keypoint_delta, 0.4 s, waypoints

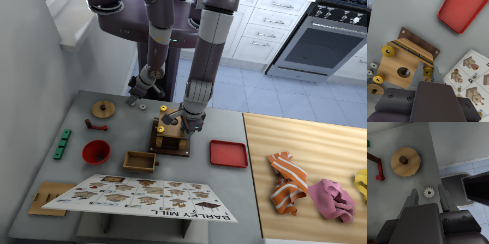R -141 664 555, -49 87 5, 9 -1 100, 52. L 95 574 342, 0 100 0, 32 0 -95, 24. Base. Camera 716, 12 83 55, 99 -15 0

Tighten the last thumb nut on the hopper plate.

R500500500 L500500501476500525525500476 B500500500
